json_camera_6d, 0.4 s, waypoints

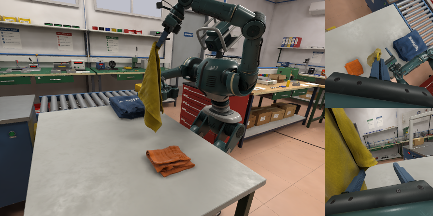R -104 -64 956, -82 15 -55, -57 -32 76, 80. L -14 -295 820, -54 76 36, 20 -31 93, 3. Base. Camera 1274, 6 -94 -33
{"right": {"position": [-0.104, -0.064, 0.956], "rotation": [0.064, -0.936, -0.346, -0.570, -0.319, 0.757], "gripper": 0.080}, "left": {"position": [-0.014, -0.295, 0.820], "rotation": [-0.819, -0.574, -0.013, 0.199, -0.305, 0.931], "gripper": 0.003}, "base": [0.000, 0.000, 0.000]}

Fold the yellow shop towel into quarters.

{"right": {"position": [-0.104, -0.064, 0.955], "rotation": [0.065, -0.936, -0.345, -0.572, -0.318, 0.756], "gripper": 0.080}, "left": {"position": [-0.014, -0.295, 0.819], "rotation": [-0.819, -0.574, -0.016, 0.196, -0.306, 0.932], "gripper": 0.000}, "base": [0.000, 0.000, 0.000]}
